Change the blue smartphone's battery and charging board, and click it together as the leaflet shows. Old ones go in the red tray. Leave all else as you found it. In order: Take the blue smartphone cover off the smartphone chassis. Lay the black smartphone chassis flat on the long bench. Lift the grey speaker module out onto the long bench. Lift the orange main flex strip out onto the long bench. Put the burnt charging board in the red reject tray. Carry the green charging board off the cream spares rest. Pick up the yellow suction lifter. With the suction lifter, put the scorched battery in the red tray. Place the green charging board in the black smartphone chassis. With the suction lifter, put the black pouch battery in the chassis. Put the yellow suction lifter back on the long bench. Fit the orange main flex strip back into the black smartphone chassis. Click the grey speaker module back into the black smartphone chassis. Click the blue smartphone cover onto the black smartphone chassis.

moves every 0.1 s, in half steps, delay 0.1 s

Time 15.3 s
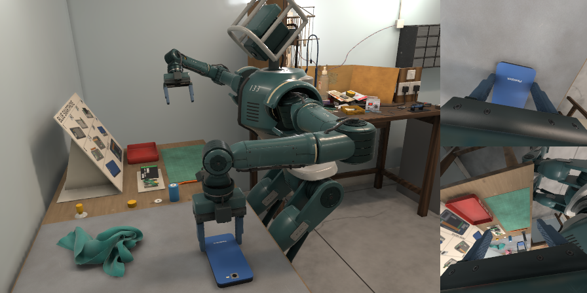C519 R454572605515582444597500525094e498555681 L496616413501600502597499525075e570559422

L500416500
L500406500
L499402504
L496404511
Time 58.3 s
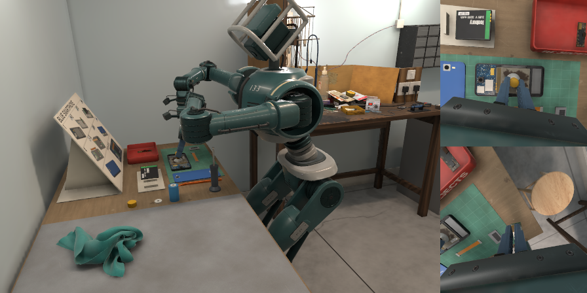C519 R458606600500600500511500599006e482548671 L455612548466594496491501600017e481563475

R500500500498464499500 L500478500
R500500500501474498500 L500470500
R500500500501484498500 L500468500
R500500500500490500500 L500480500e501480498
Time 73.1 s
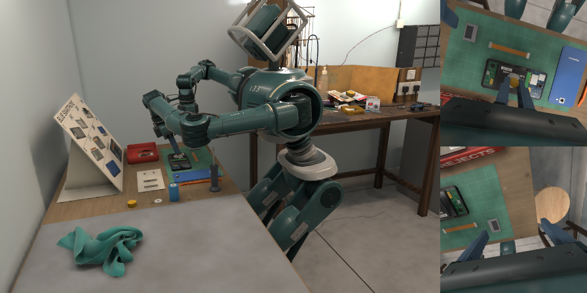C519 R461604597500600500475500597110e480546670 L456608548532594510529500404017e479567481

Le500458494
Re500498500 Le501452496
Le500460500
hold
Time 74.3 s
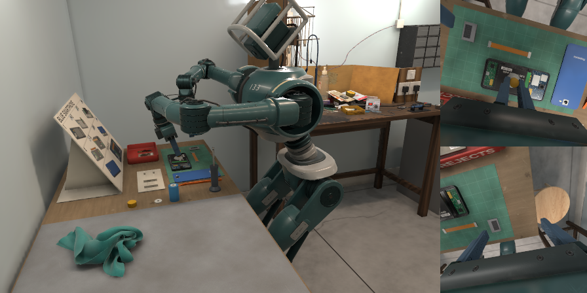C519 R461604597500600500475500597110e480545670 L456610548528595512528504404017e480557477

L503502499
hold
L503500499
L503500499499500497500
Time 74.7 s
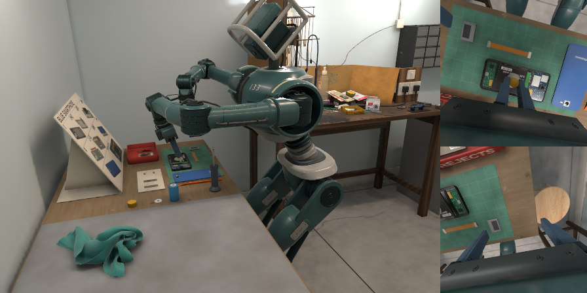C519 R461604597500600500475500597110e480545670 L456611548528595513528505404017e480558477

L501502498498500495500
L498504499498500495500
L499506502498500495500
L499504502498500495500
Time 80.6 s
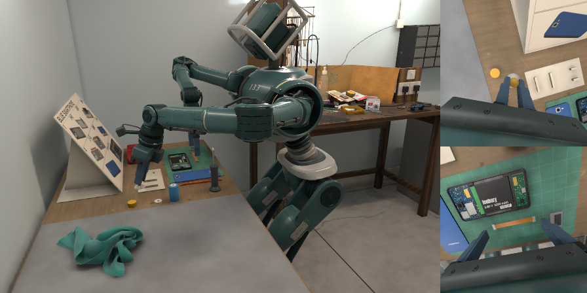C519 R469610558500600500475500597110e455538630 L434605475466594506515500599017e516549432

L457500444498450499500
L442500449498460499500
L428500452499470502500
L416500463499484502500
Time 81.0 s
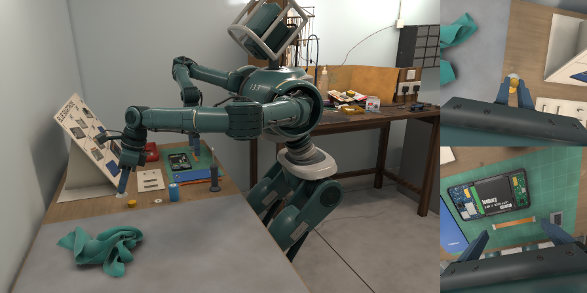C519 R469610558500600500475500597110e455538630 L423605463467594493480500598017e511548435

L410502471
L411504476499500502500
L417510478
L442526485
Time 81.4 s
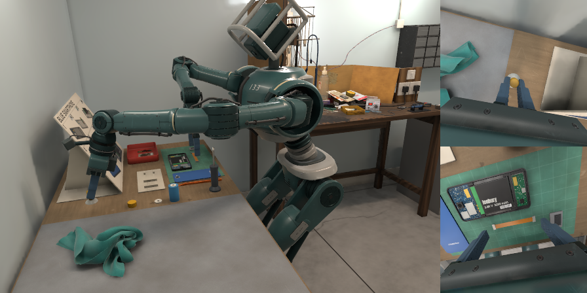C519 R469610558500600500475500597110e455538630 L404605457467594492475500597017e498551446

L470544495
L488544498
L496530499
L500514500
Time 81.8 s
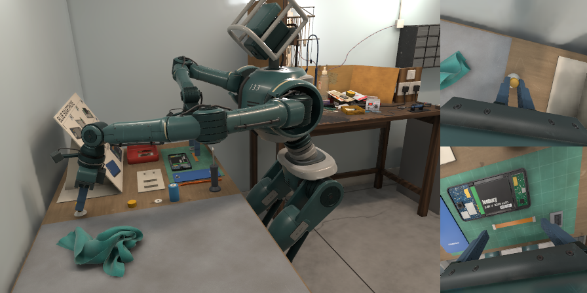C519 R469610558500600500475500597110e455538630 L397613456467594492475500597017e491556454

L502506501501500498519
hold
L499500502500500500500
hold
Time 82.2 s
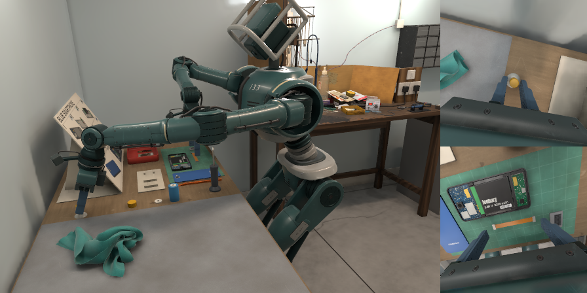C519 R469610558500600500475500597110e455538630 L397615455467594492475500597026e490557455

hold
hold
R500516500500502500500 L501472498
R500530500 L503444499
R500528500 L517430506
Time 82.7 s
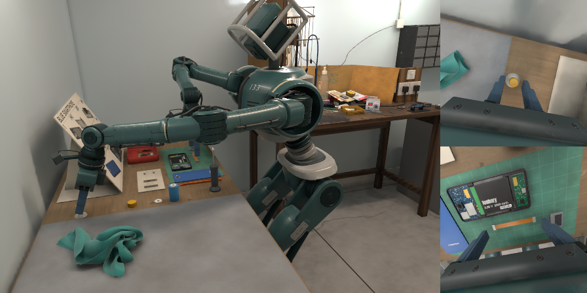C519 R469612558500600500476500597110e455539630 L397612455467594492475500597036e491556454

R500518500 L538432512e532454465
R500514500 L566450518e554456445
R500512500 L591474525
R500508500 L600486530501504498500
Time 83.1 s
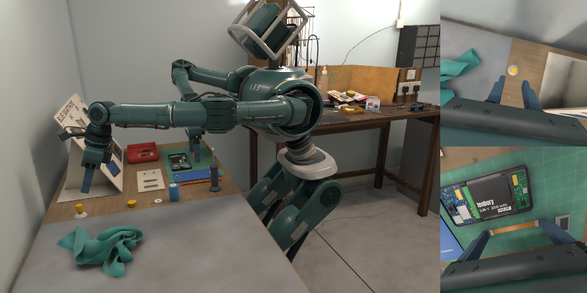C519 R469617558500600500476500597110e454542629 L406598458466594491475500597036e498547447

R500502500500500500460 L598486534501512498540
R500500500500500500460 L585490536500522496540
R500500500500500500460 L569494534498532493540
R500500500500500500490 L558494538499544491539
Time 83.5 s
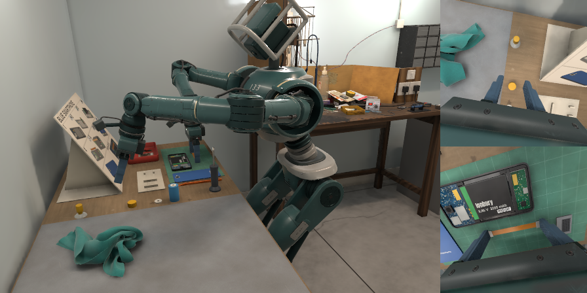C519 R469618558500600500476500597104e454542629 L427595464467594493484501599047e513544435

R500500500500500500490 L555494542497554490500
R500500500500500500490 L549496541497562490500
R500498500 L544496542498566489500
R498480499 L542498543496568488500e502492501
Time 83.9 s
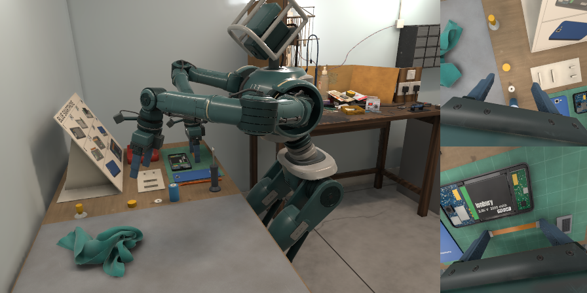C519 R469618558500600500476500597104e454542629 L438594472471596502517503598079e519545431

R491464495 L540496542495568490500e497494503
R465472479 L541494540497568490500e495500502
R440490461 L539496538498568489500e492500504
R431502456 L537498537493568491500
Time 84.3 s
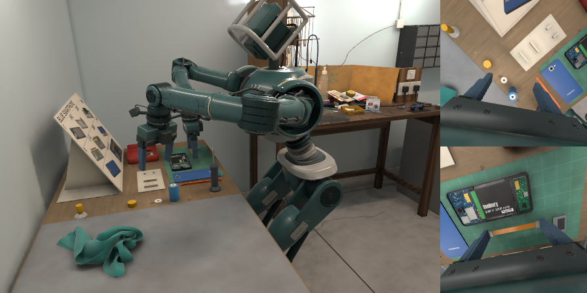C519 R467613557500600500476500597104e454540628 L448593481482598511565503576086e519544431

R438506460 L539498538491568497500
R453504470 L539496538490568498500
R469502480 L538496535490568498500
R484502490 L536496535489568500500
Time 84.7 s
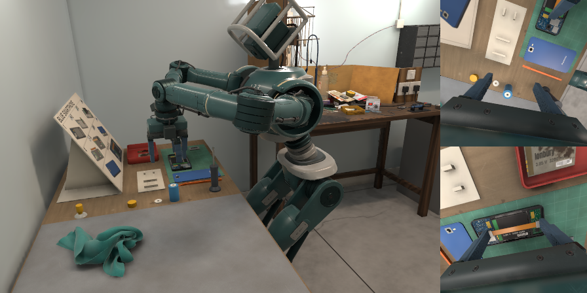C519 R452613548501600500476500597104e452542621 L458592490494599512596502527086e516544433

L536496535489566500500e485490512
R500500500 L534496534490564498500e484486513
L533496531492560499500
L526496527492550499500
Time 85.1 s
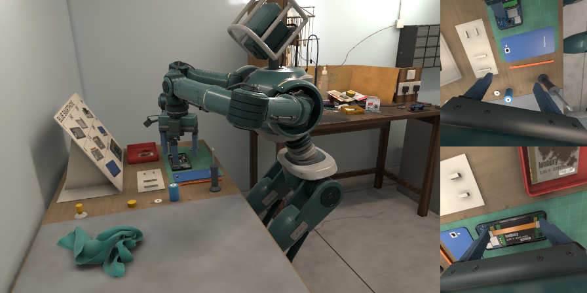C519 R450613547500600500476500597104e452543620 L466591497499600505597502475086e513542435

L520496520494538500500
L514498514496526500500
L508500507498516499500
L505500504500510500500
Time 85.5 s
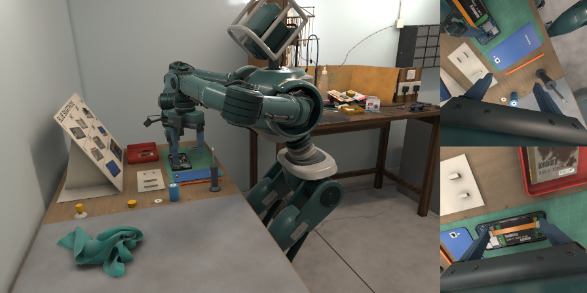C519 R450613547500600500476500597104e452543620 L471591502500600500585501447086e510541437

L503500503500506500500
hold
hold
hold
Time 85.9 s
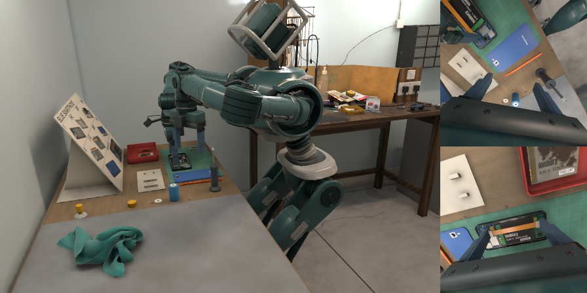C519 R450613547500600500476500597104e452543620 L472590503500600500581500442086e510541438

R498506499
R496510499499498502500
R496512499
R500510500
R500510500e500498500
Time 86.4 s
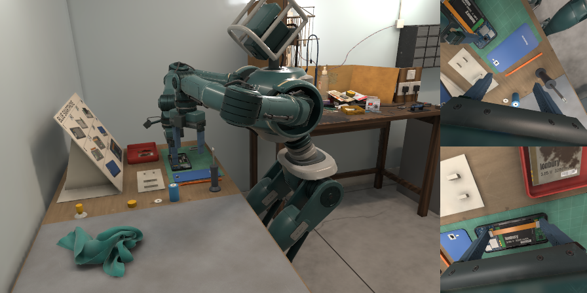C519 R450615547499600500475500597104e452544620 L472590503500600500582500442086e510541438

R500510500
R500512500
R500516500 L500500500
R500520500
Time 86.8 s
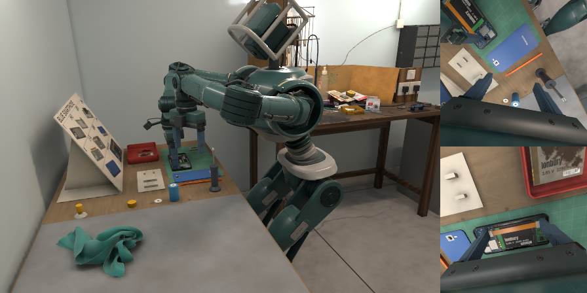C519 R450616547499600500475500597104e452543620 L472590503500600500582500442086e510541438

R500522500
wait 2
R500514500
R500506500
R500496500
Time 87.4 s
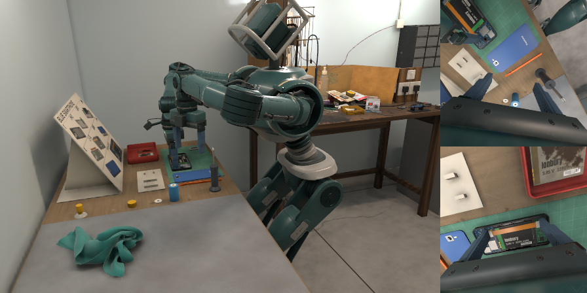C519 R450616547499600500475500597104e452544620 L472590503500600500582500442086e510541438

R500490500
R500488500
hold
hold
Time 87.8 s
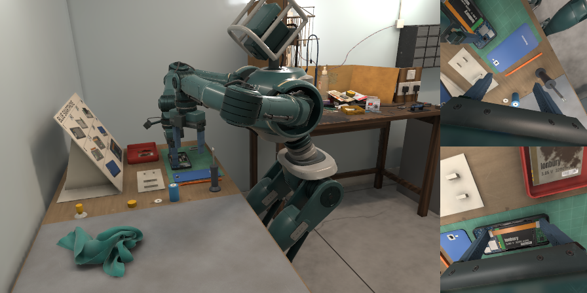C519 R450615547499600500475500597104e452543620 L472590503500600500582500442086e510541438

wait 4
R500506500
R500510500
R500508500
R500502500500500500510
